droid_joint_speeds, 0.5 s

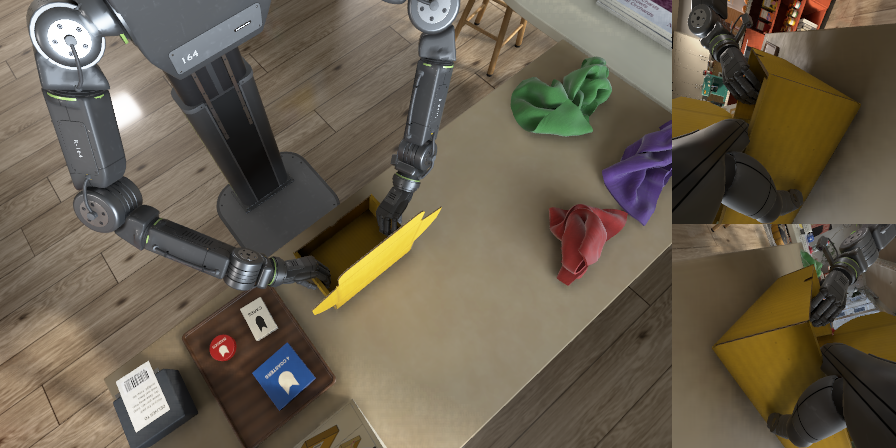R joints 21 31 -46 79 77 -33 -87, 515 -108 23, 49 9 -87, 6 99 13, 10, tips 10 29 104, 17 50 105, 3 52 106, -11 54 102, -24 56 92. L joints 73 32 -134 75 56 17 -15, 524 123 25, 47 -12 -87, 2 99 -12, 9, tips 12 -28 104, 18 -50 105, 4 -50 105, -10 -51 102, -23 -53 92. Torso joints 831. Base. Camera 758 -172 944, -33 19 -92, 61 79 -6

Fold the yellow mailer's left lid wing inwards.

[0.18, 0.10, 0.00, 0.19, 0.02, -0.34, 0.20, 0.50, 0.003, -0.037, 0.002, 0.000, 0.036, 0.002, 0.000, 0.034, 0.000, 0.000, 0.029, 0.000, 0.001, 0.029, -0.001, 0.41, 0.07, -0.19, 0.36, 0.00, -0.13, 0.30, 0.72, 0.002, 0.012, 0.000, 0.000, -0.014, 0.002, 0.000, -0.015, 0.001, 0.000, -0.012, 0.000, 0.000, -0.011, 0.000, 0.000, 0.000, 0.000, 0.000]
